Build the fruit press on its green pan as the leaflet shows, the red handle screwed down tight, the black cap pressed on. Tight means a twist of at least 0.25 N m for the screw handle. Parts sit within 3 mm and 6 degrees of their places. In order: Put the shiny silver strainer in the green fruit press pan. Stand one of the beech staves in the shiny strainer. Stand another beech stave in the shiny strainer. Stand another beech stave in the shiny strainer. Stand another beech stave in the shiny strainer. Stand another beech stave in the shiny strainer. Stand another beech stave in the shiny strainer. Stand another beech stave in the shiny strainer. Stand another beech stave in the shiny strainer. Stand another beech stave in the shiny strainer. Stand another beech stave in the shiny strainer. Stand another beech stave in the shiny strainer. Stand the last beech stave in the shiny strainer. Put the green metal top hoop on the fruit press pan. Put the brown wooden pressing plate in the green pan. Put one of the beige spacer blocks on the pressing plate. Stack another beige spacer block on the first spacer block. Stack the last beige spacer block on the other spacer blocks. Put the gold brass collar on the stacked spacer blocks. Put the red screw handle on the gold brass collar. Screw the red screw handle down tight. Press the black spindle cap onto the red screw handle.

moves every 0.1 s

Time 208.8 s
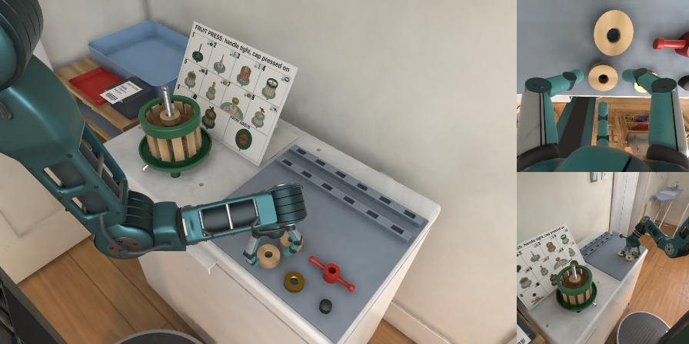C545 R510686372500600501533501406067t500458652i536521652m464521652e451628342

R500508500
R500517501
R500519501
R501516501
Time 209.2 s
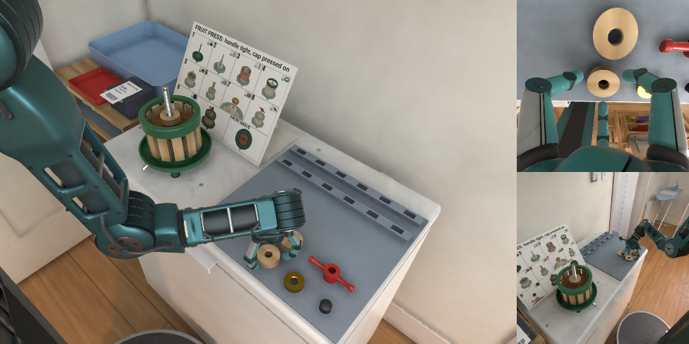C545 R510691372500600501533501406067t500458652i536521652m464521652e451628342

R501509500
R500503500
hold
Rt500502500i498499500m502499500
Rt500508500i493496500m507496500
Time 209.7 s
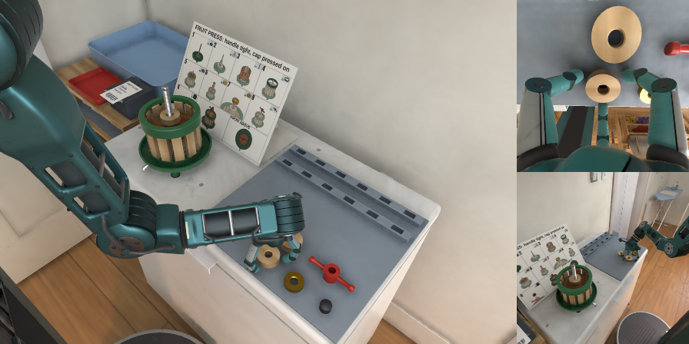C545 R510694372500600501533501406067t500458652i536521652m464521652e452628342

Rt500512500i490494500m510494500
Rt500511500i490494500m510494500
Rt500502500i499499500m502499500
Rt500502499i495497498m505497498
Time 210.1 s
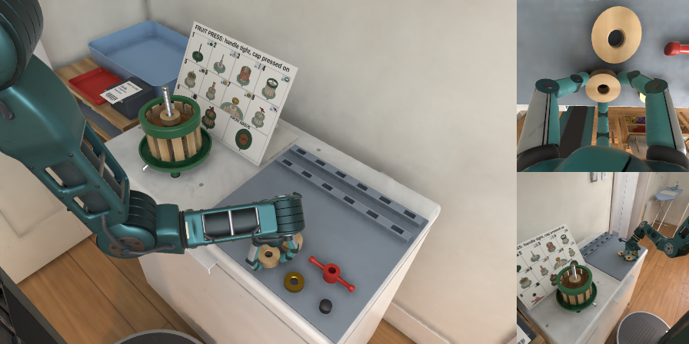C545 R510693372500600501533501406049t500468653i528516653m471517653e451628342

Rt500507497i490494496m511494496
Rt500510497i487492495m514492495
Rm513493495
Rt500509497
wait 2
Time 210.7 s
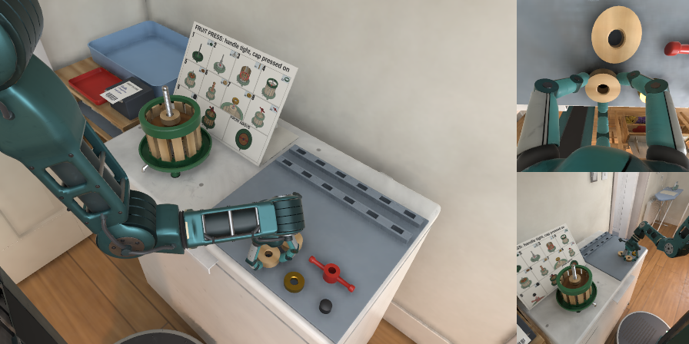C545 R510694372500600501533501406046t500469652i527516652m473516652e451628342

R500490500
R500481500
R498477503
R496477508
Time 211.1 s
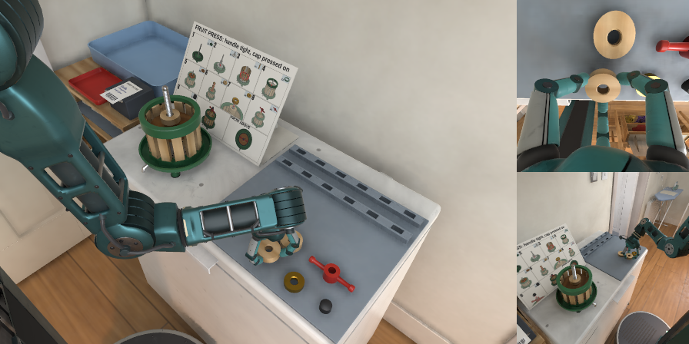C545 R510687372500600501533501406046t500469652i527516652m473516652e451628342

R491474517
R485470526500499501500
R478468536500498501500
R473468542
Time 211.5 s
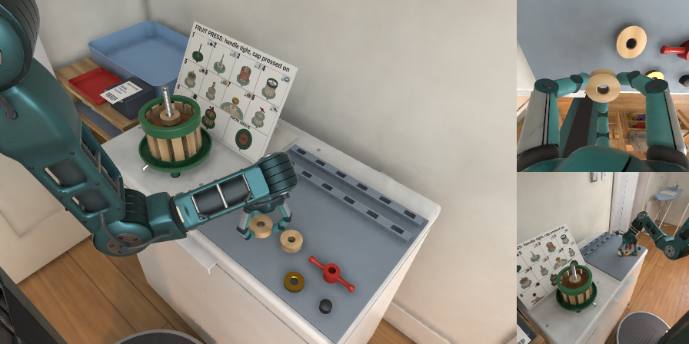C545 R504675383500600500534500406046t500469652i527516652m473516652e448628344

R470469545500498500500
R469470546500498500500
R469471546
R469471546501498501500
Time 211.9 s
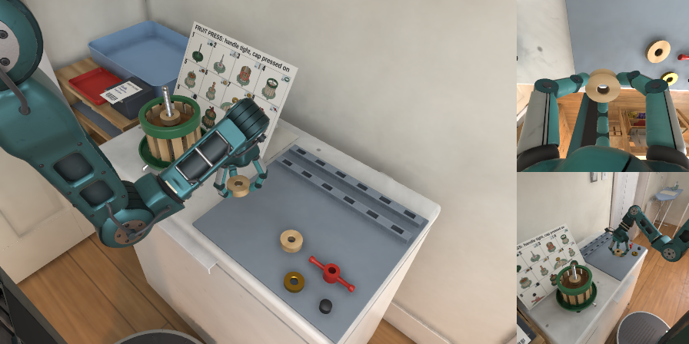C545 R490662402501600500537499407046t500469652i527516652m473516652e447628349

R468471546501498501500
R468472546
R467472546500499500500
R466472546500498500500
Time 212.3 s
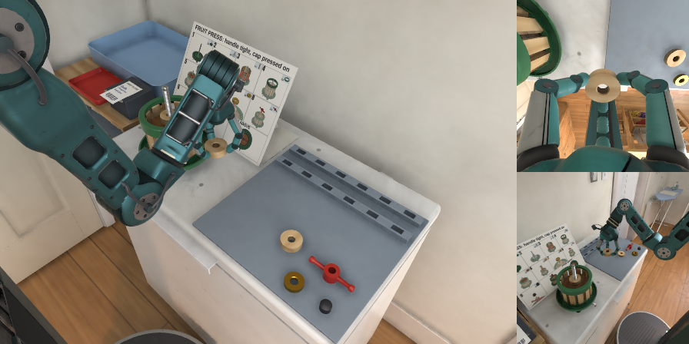C545 R476650421500600500539499408046t500469652i527516652m473516652e449626359

R465472545501498501500
R465472545i488492495
R465473544501499500500i488492495
R465473544501498500500i489492495m511493495
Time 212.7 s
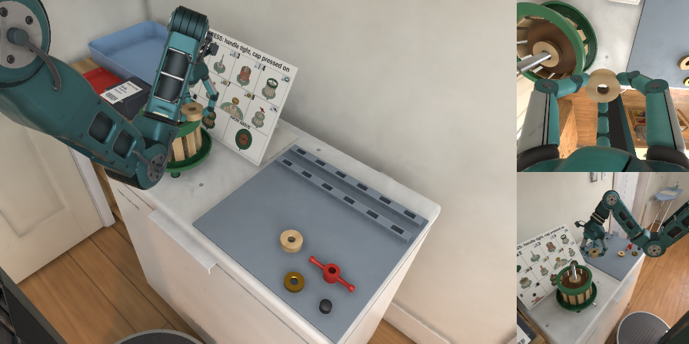C545 R461638440500600500541500409046t500468652i527516652m473516652e448620375

R465476542i489492496m511493496
R467479540i489492496m511493496
R471486533i489492496m511493496
R477493526501499500500i489492496m511492496
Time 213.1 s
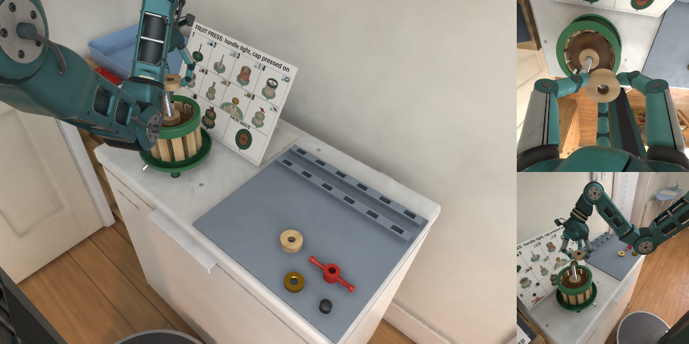C545 R447630457500600500542500409046t500468652i527516652m473516652e444612389

R485502517i489492496m511492496
R492507509i489492496m511492496
R496507504i489492496m511492496
R498504502500500500500i489492496m511492496
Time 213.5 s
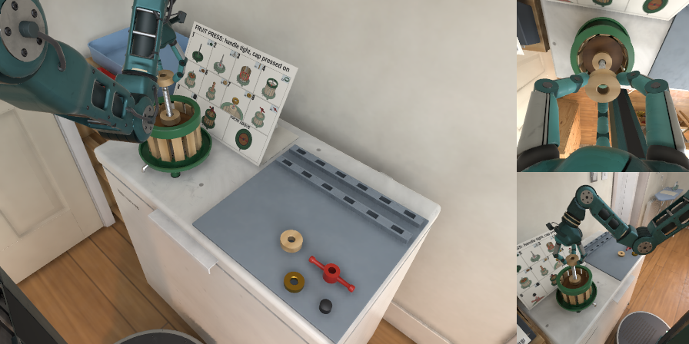C545 R442631462500600500542500409046t500469652i527516652m473516652e442611392

Ri489491496m511492496
Ri489491496m511492496
Ri489491496m511492496
Ri489491496m511492496
R501501499i489491496m511492496
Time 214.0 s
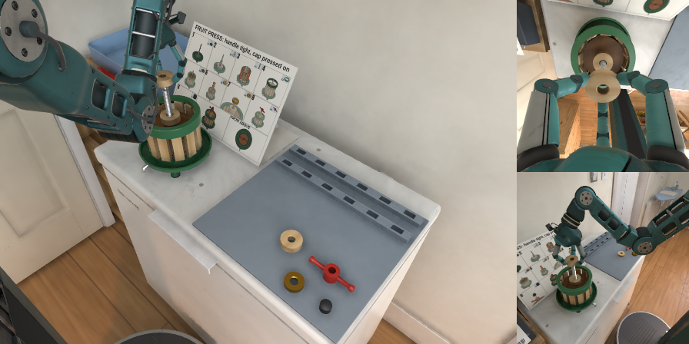C545 R442632462500600500543500409046t500469652i527516652m473516652e442611392

R501506499i489491496m511492496
R500510499i489491496m511492496
R500514500i489491496m511492496
R500516500i489491496m511492496
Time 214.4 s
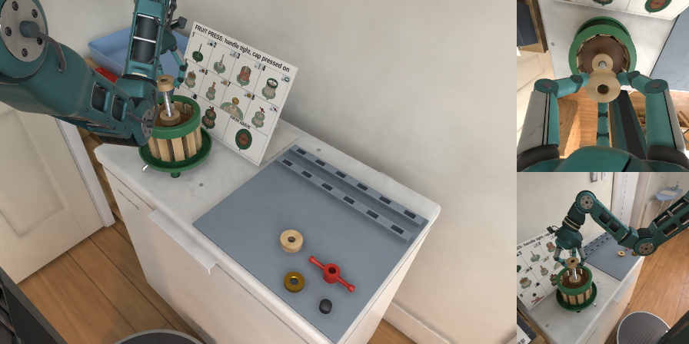C545 R442636462500600500543500410046t500469652i527516652m473516652e441612390

R500522500i489491496m511492496
R500528500i489491496m511492496
R500534500i489491496m511492496
R500535499i489491495m511492496
